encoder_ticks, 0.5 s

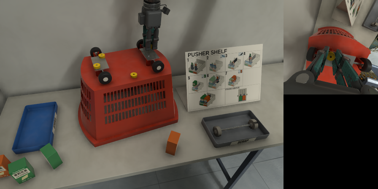R joints 145 40 24 95 -50 -68 -23, 760 -392 339, 0 0 -100, -72 69 0, 22. Torso joints 612. Base. Camera 421 281 746, 36 -64 -68, -87 -50 1
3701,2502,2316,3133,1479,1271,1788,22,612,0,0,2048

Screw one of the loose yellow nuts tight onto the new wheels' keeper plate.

3743,2389,2174,3133,1631,1361,2440,14,612,0,0,2048
